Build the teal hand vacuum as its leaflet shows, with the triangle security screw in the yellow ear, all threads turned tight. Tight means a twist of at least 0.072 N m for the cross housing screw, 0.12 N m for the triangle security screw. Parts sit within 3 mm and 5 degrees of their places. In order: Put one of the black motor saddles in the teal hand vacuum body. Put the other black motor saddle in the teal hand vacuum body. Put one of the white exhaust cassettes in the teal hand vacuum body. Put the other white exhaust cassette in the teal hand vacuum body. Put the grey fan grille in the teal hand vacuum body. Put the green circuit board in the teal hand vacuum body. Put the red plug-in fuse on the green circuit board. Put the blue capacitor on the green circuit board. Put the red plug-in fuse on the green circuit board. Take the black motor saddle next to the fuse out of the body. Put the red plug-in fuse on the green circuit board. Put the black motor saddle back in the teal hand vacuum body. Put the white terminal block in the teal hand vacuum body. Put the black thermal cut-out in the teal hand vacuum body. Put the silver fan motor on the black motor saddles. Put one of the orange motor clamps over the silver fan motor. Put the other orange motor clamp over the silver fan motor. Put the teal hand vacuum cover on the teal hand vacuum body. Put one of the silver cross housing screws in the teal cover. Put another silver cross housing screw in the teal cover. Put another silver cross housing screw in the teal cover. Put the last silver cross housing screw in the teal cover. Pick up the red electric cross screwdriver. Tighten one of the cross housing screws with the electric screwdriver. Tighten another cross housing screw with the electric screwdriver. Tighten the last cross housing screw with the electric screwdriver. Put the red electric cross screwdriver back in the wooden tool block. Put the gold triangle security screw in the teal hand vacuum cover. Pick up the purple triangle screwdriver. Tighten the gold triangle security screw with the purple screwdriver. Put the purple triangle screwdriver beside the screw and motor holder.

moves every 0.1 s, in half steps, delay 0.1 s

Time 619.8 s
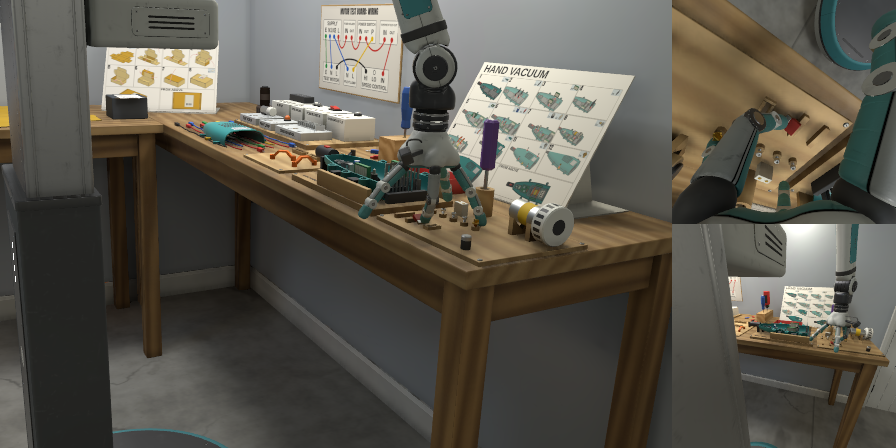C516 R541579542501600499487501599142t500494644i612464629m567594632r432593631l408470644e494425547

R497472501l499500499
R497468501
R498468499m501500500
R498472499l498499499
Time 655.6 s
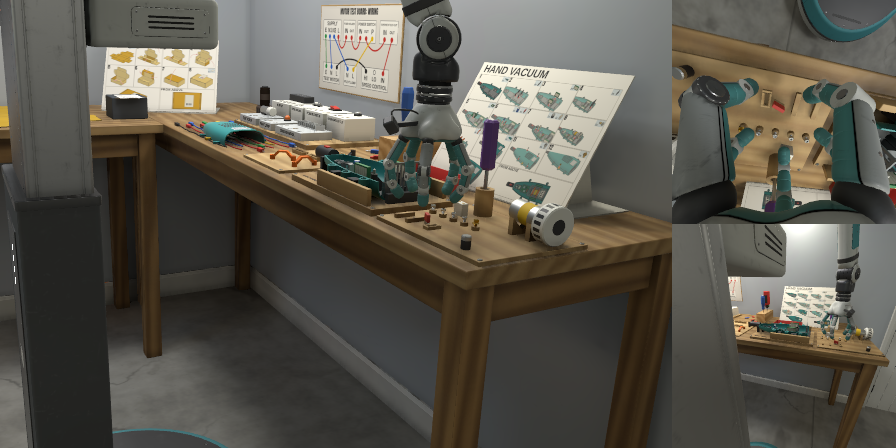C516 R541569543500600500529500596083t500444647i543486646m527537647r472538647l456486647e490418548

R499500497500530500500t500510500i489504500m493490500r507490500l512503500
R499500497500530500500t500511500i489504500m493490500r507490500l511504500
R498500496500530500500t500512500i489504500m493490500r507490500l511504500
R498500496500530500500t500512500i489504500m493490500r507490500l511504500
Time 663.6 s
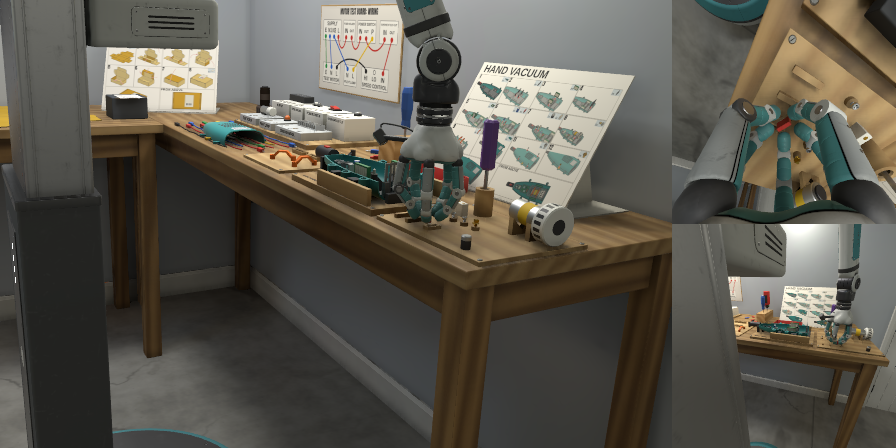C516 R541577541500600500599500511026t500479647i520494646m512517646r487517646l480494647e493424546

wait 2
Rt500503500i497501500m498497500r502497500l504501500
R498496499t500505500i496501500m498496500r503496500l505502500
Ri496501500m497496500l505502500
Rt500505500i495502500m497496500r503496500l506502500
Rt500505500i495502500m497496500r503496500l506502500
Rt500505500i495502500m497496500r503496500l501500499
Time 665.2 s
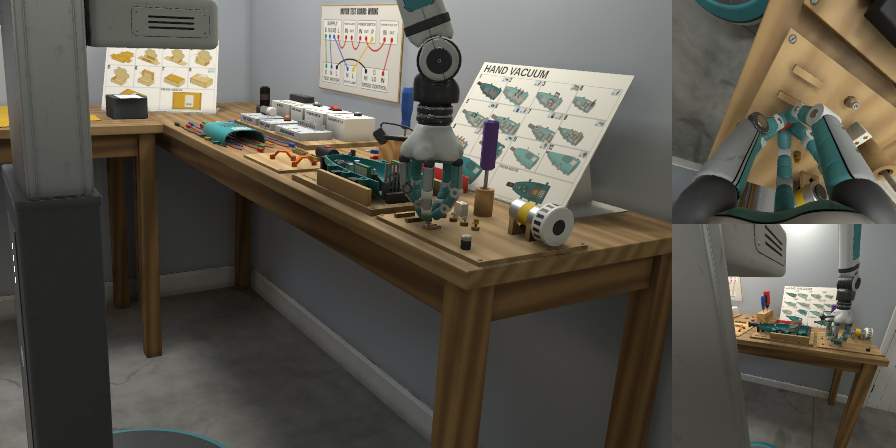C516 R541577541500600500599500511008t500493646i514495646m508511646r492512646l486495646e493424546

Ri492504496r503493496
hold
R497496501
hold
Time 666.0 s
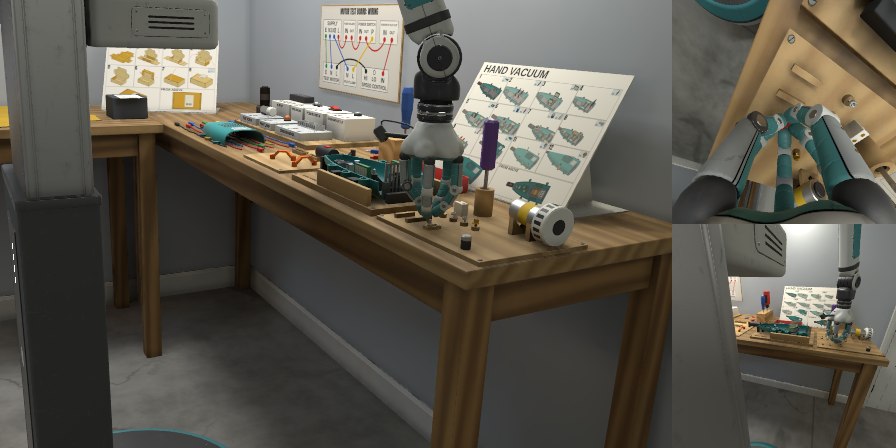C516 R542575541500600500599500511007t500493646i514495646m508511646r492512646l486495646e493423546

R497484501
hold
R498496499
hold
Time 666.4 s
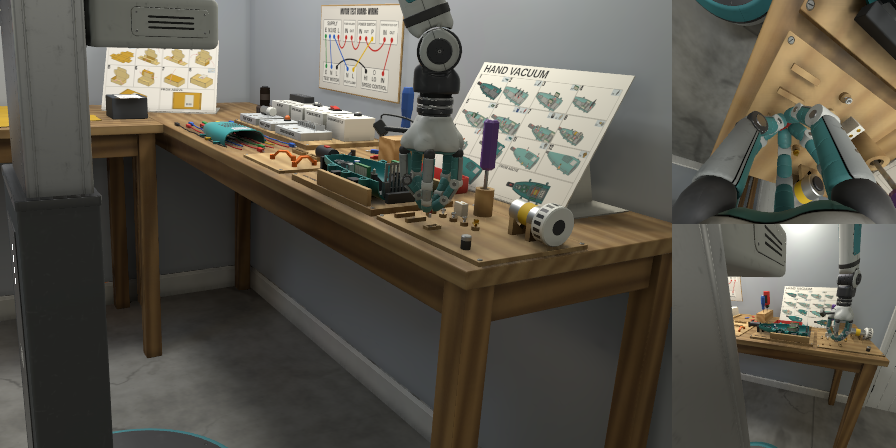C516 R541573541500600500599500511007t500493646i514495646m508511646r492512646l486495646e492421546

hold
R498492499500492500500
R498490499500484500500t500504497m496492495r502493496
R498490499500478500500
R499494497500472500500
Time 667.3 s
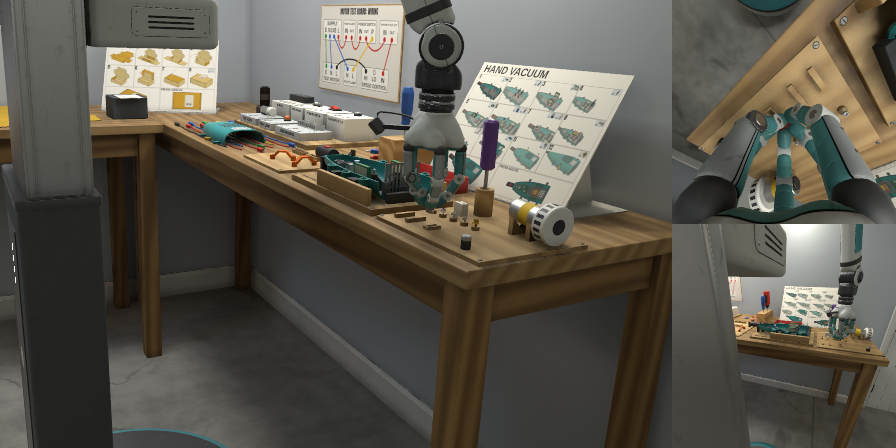C516 R542571540500600500589500546007t500493646i514494646m507511646r492511645l486495646e491420546

R499498494500464500500
R498498496500466500500
R498498496500466500500
R499498497500464500500t500504498i492504495r501493497l509504495
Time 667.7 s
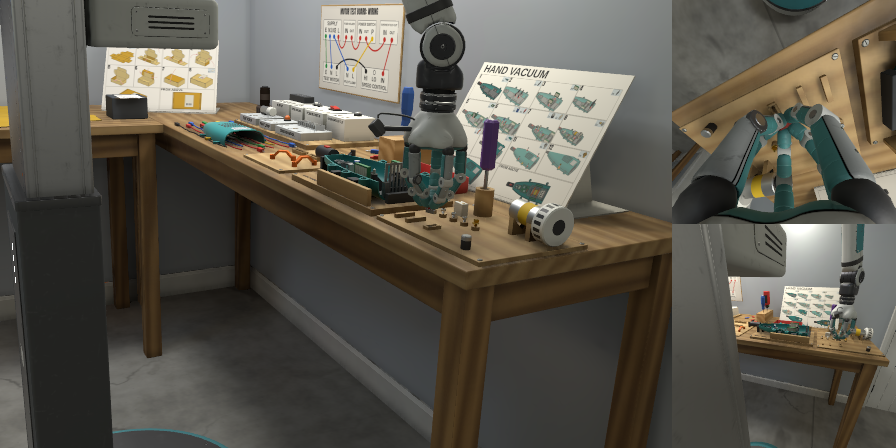C516 R542571539500600500573500568007t500493646i514494646m507511646r492511645l486495646e491420545

R500498496500464500500
R498498496500464500500
R498498496501464498500
R499498497501464498500
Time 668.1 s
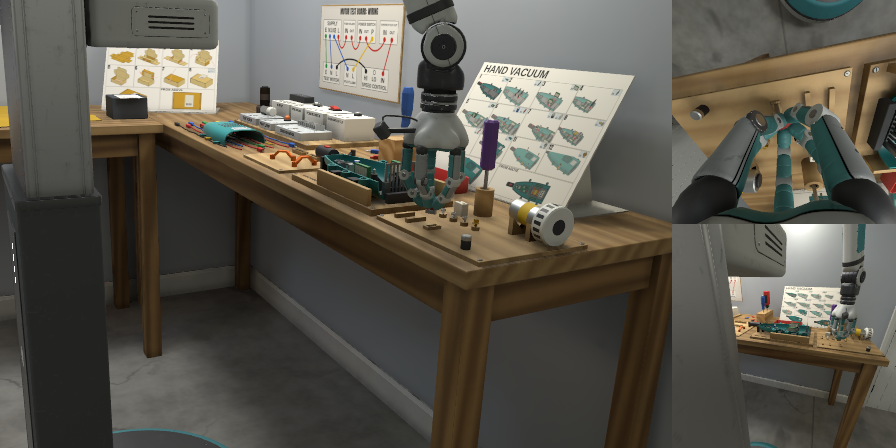C516 R542571538500600500552500585007t500493646i514494646m507511646r492511646l486495646e491420545

R499500497500464500500
R499500497500466500500
R499500494500466500500
R499498494500464500500
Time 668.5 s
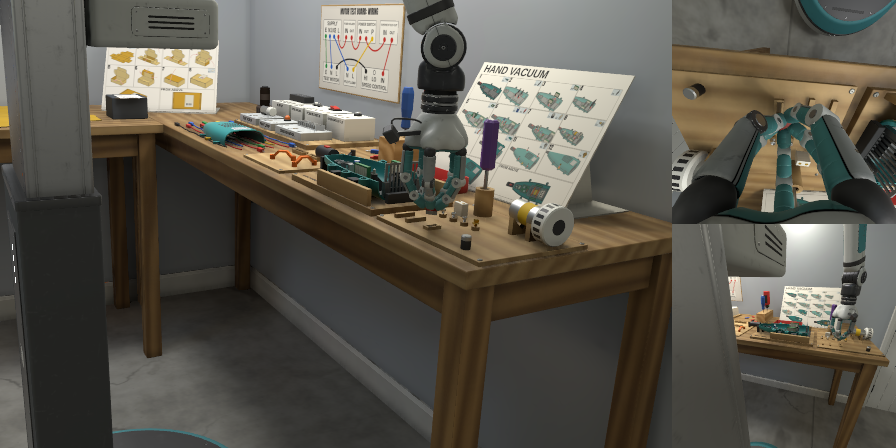C516 R543572537500600501528499596007t500493646i514494646m507511646r492511646l486495646e491421544

R498498496500464500500
R499500497500464500500
R499500497500464500500
R500500496500464500500
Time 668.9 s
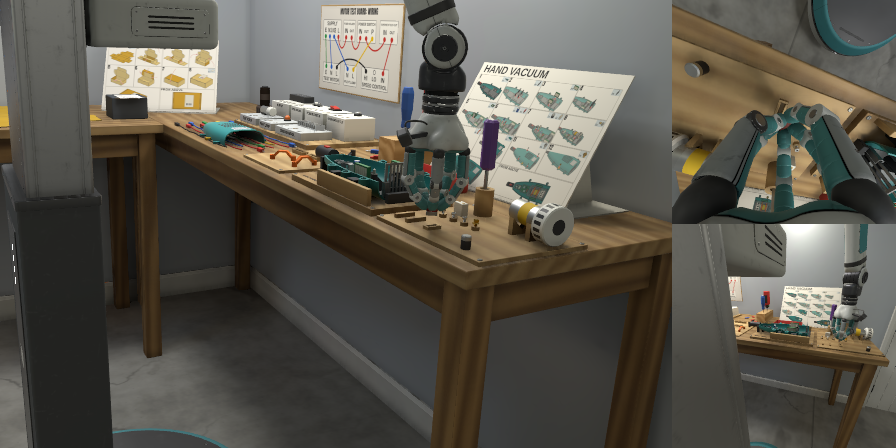C516 R543572536500600501500499600007t500493646i514494646m507511646r492511646l486495646e491421544

R499500494501466498500
R498500496501466498500t500503498m497492496r501492496l510504494
R499500497500466500500
R499502497500466500500
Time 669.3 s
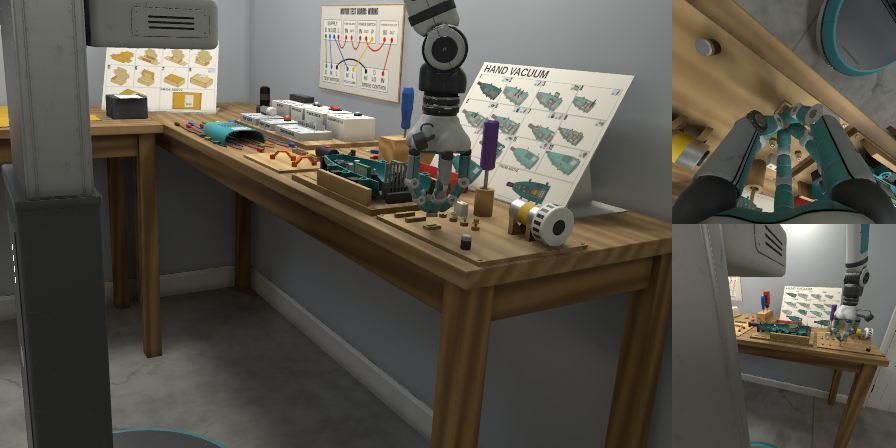C516 R543572536500600501474499596007t500492646i514494646m507510646r492511645l487494646e492422543

R499502497500470500500
R499502497500476500500
R498500499500482500500
R496500500500488500500
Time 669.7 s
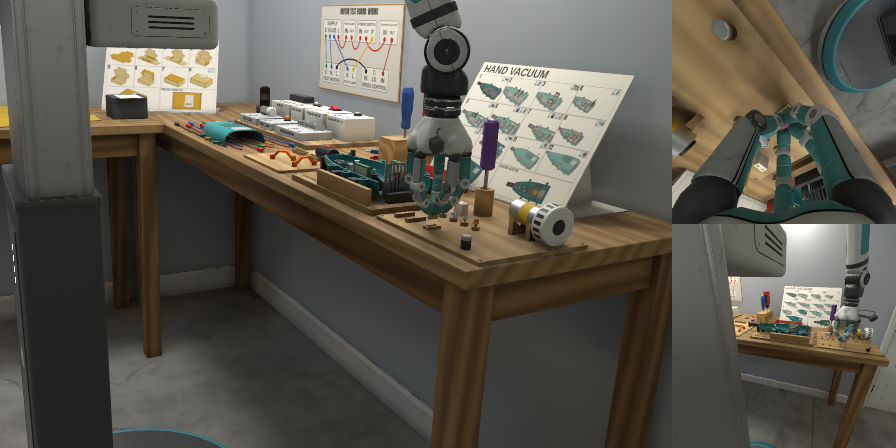C516 R543573535499600501456499590007t500492646i514494646m507510646r492511645l487494646e492422543

R497500501500494500500
hold
hold
hold
R498502499499500497500
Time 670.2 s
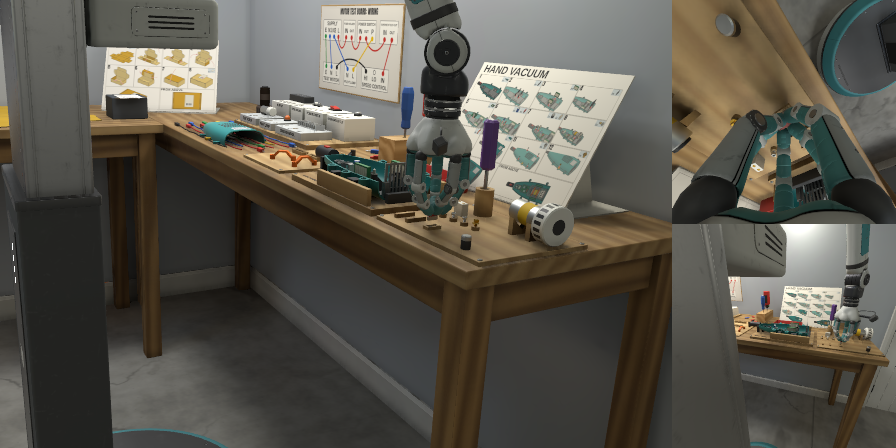C516 R543573535499600501453499588007t500492646i514494646m507510646r492511645l487494646e492423543

R498508499
R497510501
R497508501
R497506501
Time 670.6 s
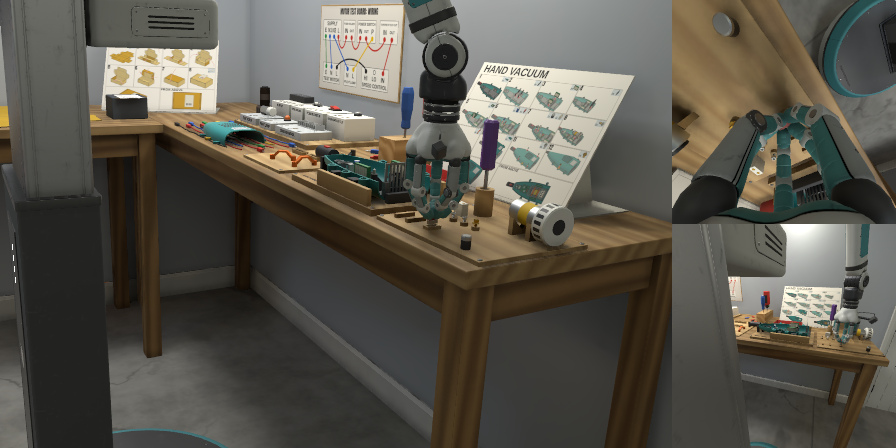C516 R543575535500600501453499588007t500492646i514494646m507510646r492511645l487494646e493424543

R498506499i491503495m498492496r501493497
R498504499
R497502501
R497502501
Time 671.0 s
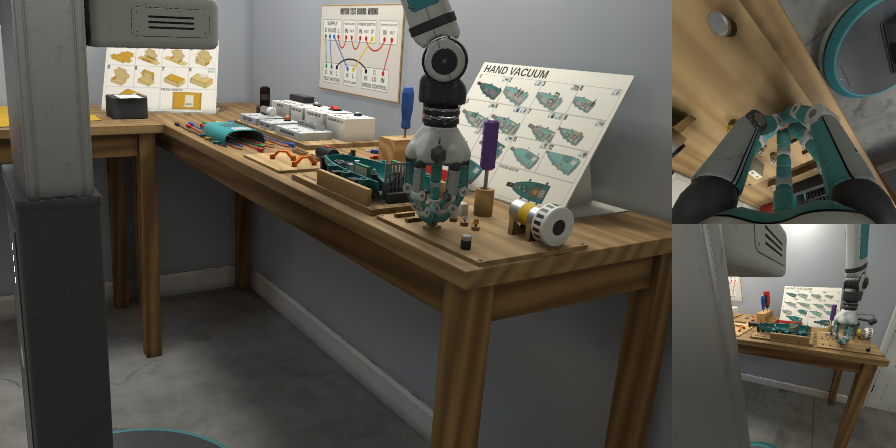C516 R543577535500600501453499588007t500492646i513493646m508510646r492511645l487494646e493425543

R497502501
R498502499
hold
hold
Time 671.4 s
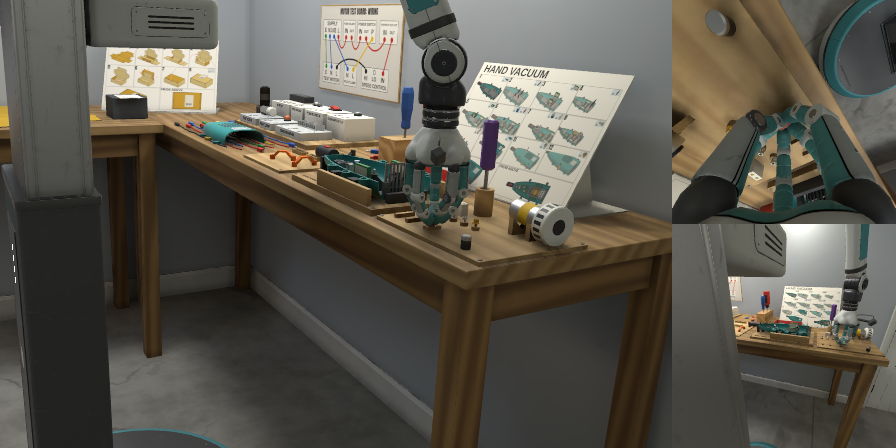C516 R543577535500600501453499588007t500492646i513493646m508510646r492511645l487494646e494425543

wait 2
Rt499514491i478508485m489481485r509481487l523509483
Rt499527478i463514465m478468465r520468467l538514462
Rt499537464i454517442m472461443r526461445l546518440
Rt499535467i457517448m475462448r525462449l542518448
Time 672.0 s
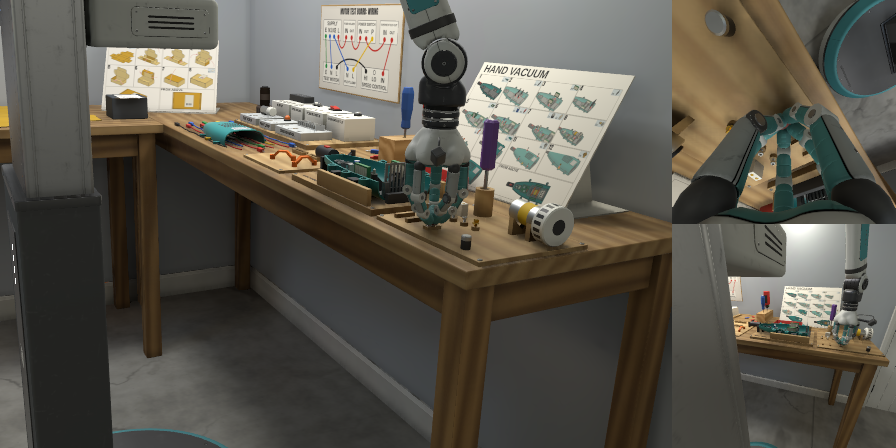C516 R543577535500600501453499588003t500494645i511494644m505509645r493510645l490494644e494426542

Rt499529475i462515458m479464457r522465458l538517458
Rt499524480i466514466m481467465r519468466l534515466
Rt499525480
Rt499525480m482467465
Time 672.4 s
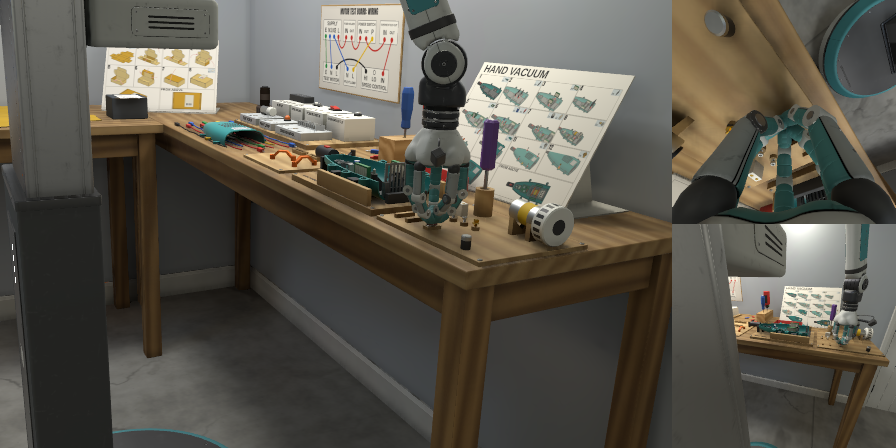C516 R543577535500600501453499588003t500495644i509494644m505510645r493510644l491494644e494426542

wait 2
R497502501
R497504501
R497506501t499527478i464515462m481465461r520466462l536516462
Rt499530474i461516456m479463455r522463456l539517456
R497508501t499533469i459517449m477461447r524461449l541518449
Rt499534467i458517445m476460444r524461445l542518445
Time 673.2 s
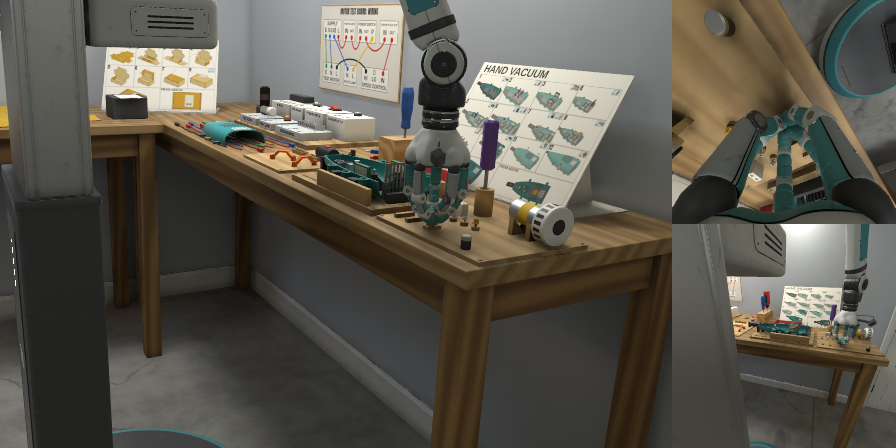C516 R543578535500600501453500588003t500495644i509494644m505509644r494510644l491494644e494426542

Rt499534467
Rt499534467i458517446
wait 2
R497510501
R496514500
R496518500
R496520500t500535464m474461444r526462445
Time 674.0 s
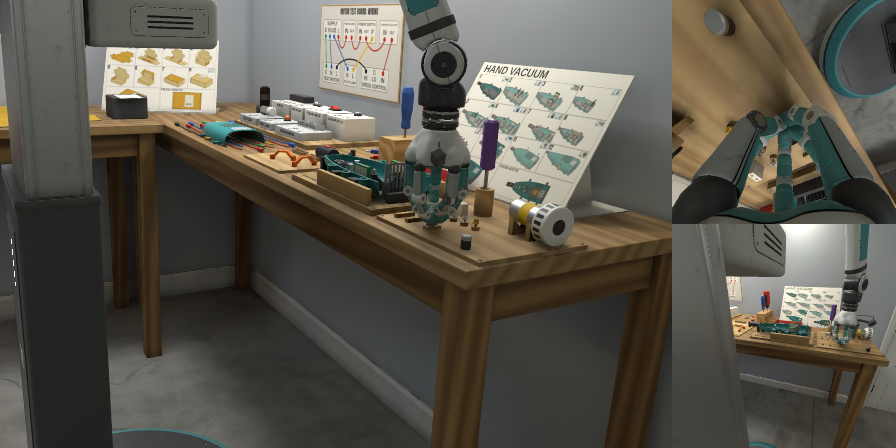C516 R543578535501600501453500588002t500495644i509494644m505510644r494510644l491494643e494426542

hold
R496520500
hold
hold
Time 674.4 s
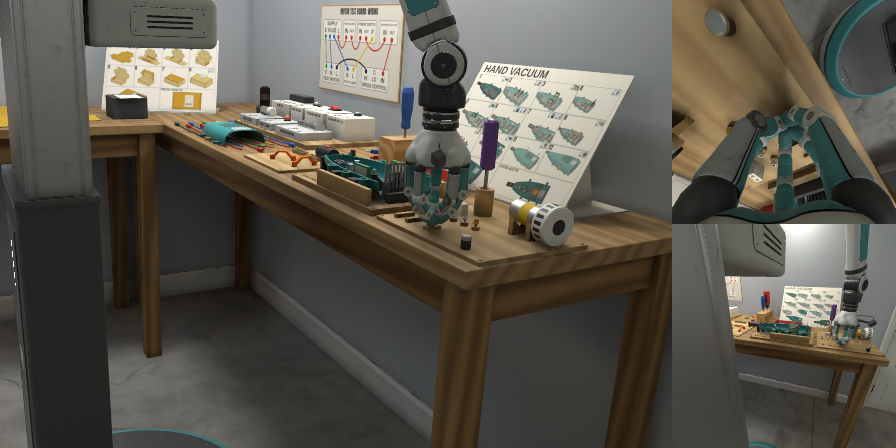C516 R543578535501600501453500588002t500496643i509495643m505510644r495511644l491495643e494426542

R493522500
R490526501
R490528501
R490530501
hold
R490530501
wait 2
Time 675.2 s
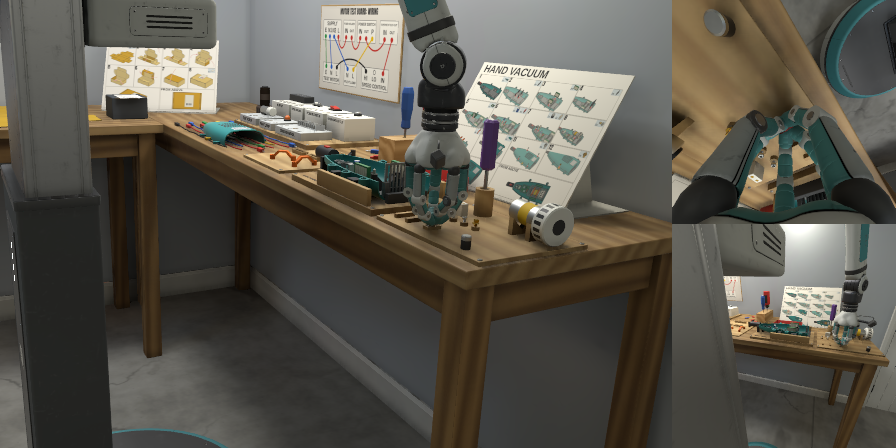C516 R543578535501600501453500588002t500496643i509495643m504511644r495511644l491495643e494427542

R492534502
R490538501
R490540501
R492538502i459515447r525462446l541517447
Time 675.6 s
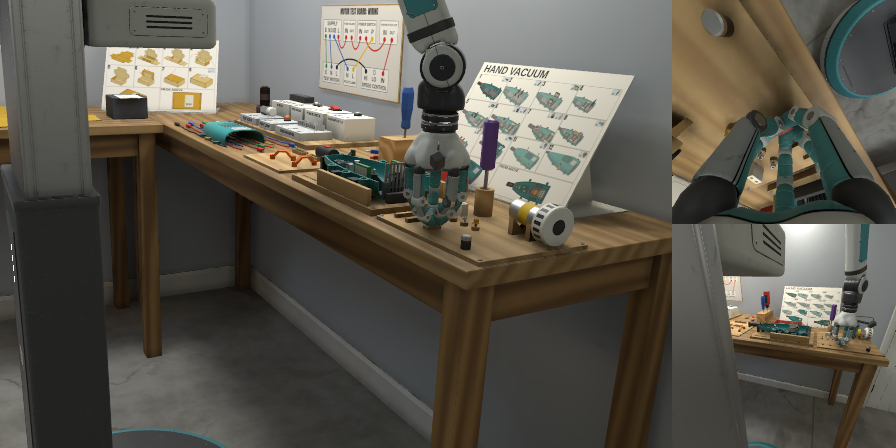C516 R543579535501600501453500588002t500496643i509495643m504510644r495510643l491495643e495427542

hold
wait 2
R492532502
R492526502
R494518501
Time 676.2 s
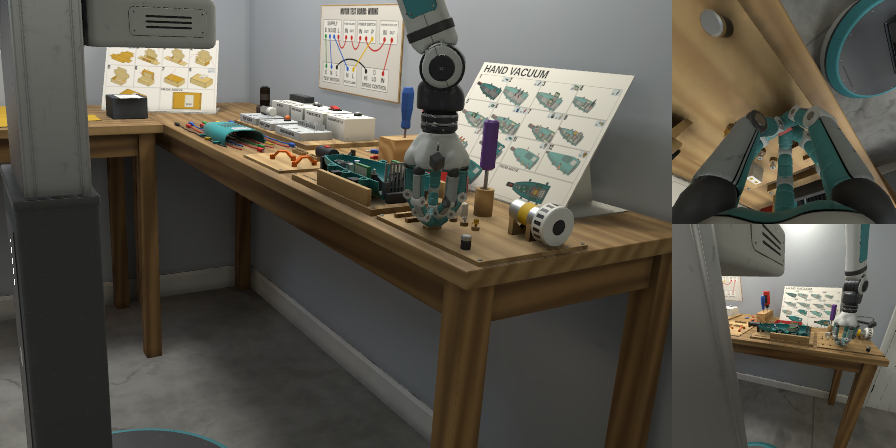C516 R543579535501600501453500588002t500496643i509495643m504510644r495510643l491495643e494427542

R494512501
R496506502
R496502502
R496500502
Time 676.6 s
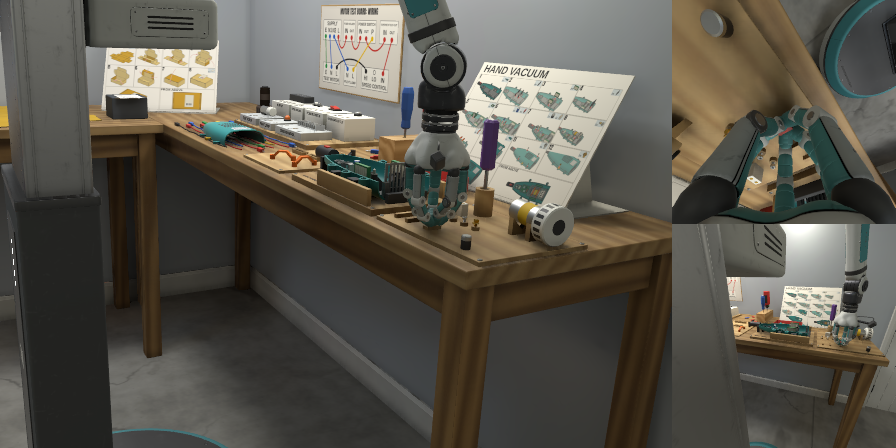C516 R543579535500600501453499588002t500496643i509495643m504510644r495510643l491495643e494427542

hold
hold
Rt500520485i474510477m483474476r516475477l527510477
R497498501t500500499i499500500m500499500r500499500l501500500
Rt500499500i500500501m500499500r501500500l500500501
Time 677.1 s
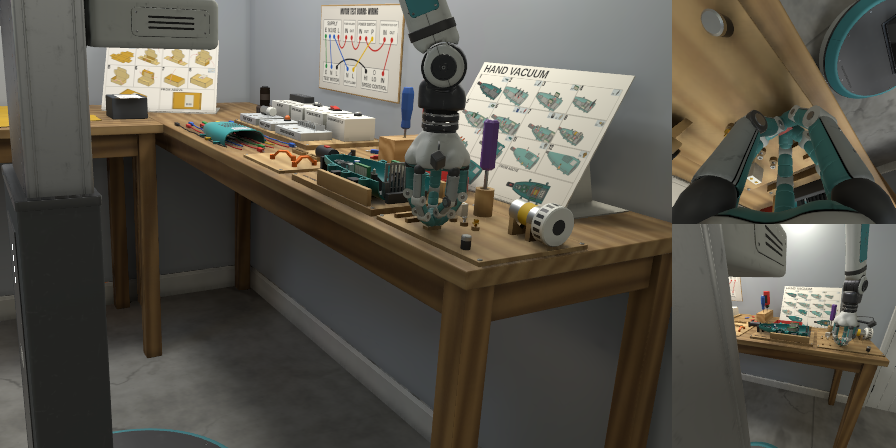C516 R543579535500600501453500588003t500496643i509495643m504511645r495511644l491495643e494426542

Ri500500499m500500499r500500499l500500499
Rt500493501i503501500m502502500r498502500l497501500
Rt500488501i508500500m505505500r494506500l492500500
Rt500488502i507500501m505504501r495505501l493500501
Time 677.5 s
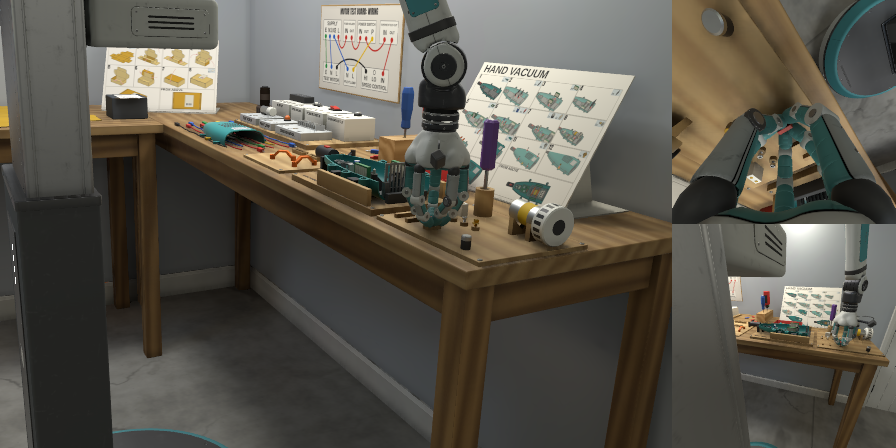C516 R543579535500600501453499588010t500491644i514493645m507513646r492513645l486493645e494426542

R497500501t500491502m504503501
Rr498501502l496500502
Rt500498501i501500501m502501500l499500501
hold
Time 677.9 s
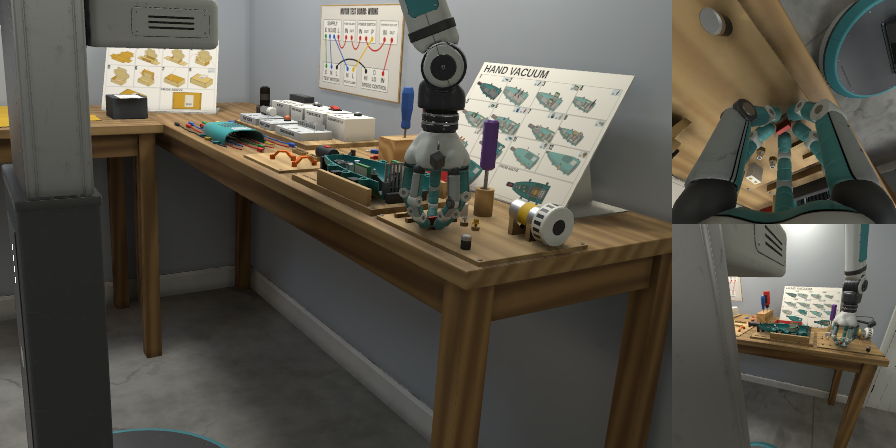C516 R543579535500600501453499588025t500480646i520493646m511516646r487518647l480493647e494426542

hold
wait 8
R498490499
R500484500
R500488500
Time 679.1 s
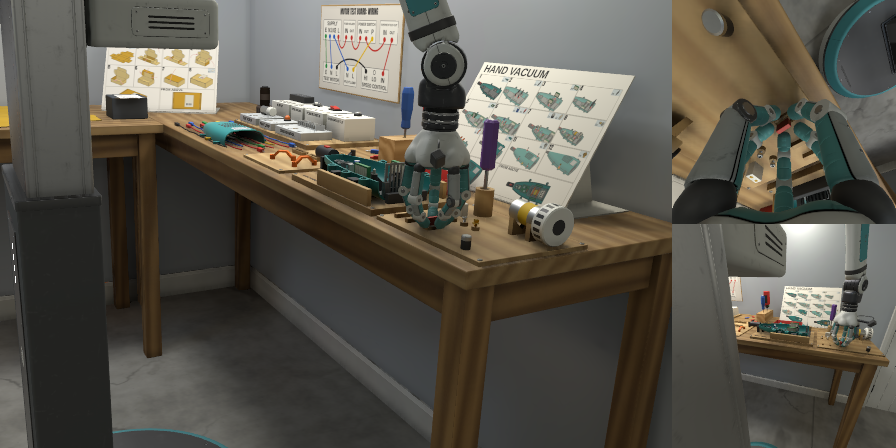C516 R543577535500600501453499588026t500480647i520493647m512517646r487517647l480493647e494425542

hold
R497498501
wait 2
R498498499500494500500
R501498498500490500500
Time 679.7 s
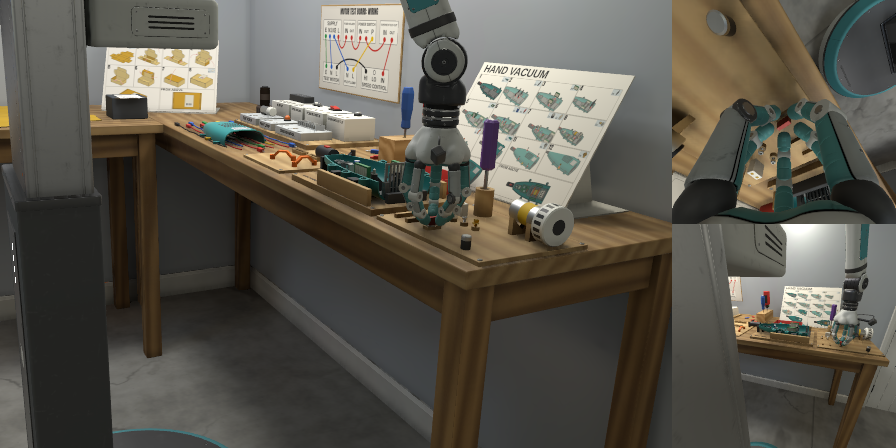C516 R543577535500600501452499588026t500480647i520493647m512517646r487517647l480493647e494425543

hold
hold
R497498501
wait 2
Rt500502500i499501500r501498500l501501500
Rt500505500i496502500m498497501r503495500l505502500
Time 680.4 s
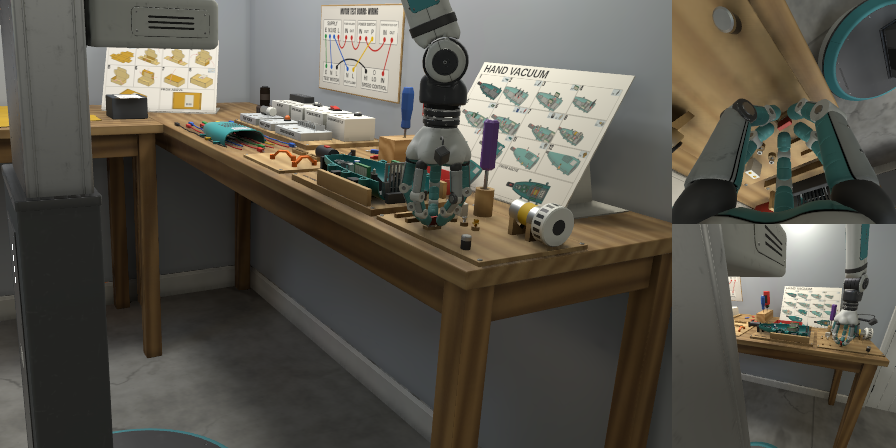C516 R543577535500600501450499586026t500480647i520493647m512517646r488517647l480493647e494425543

Ri495502500
Rt500505500i495502500m497496500r504495499l505502500
Rt500505500i495502500m496495500r504495500l505502500
Rt500505500i495502500m496495500r504495500l505502500
